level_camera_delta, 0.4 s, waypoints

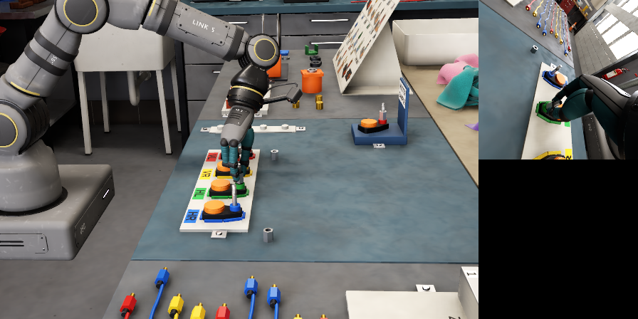R -17 423 1013, 0 100 0, -51 0 -86, 4, tips 13 27 105, 15 50 106, 6 38 53. Base. Camera 469, -1 37 93, 100 4 0

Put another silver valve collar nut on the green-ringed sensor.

R501501500500466500506t500495500i500505500m500500501 B500500500
